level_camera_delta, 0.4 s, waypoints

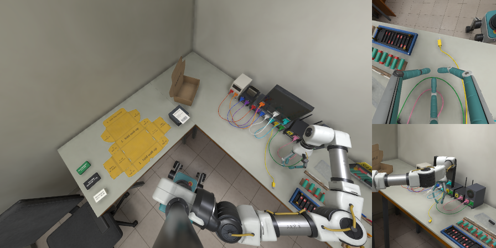R 638 835 54, 4 90 -43, -53 38 76, 23, tips 0 -18 200, 16 9 199, -16 9 200. Base. Camera 933, -1 93 37, 100 1 0

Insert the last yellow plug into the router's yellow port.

R478525458472547485501t500500500i500500500m500500499 B500500500
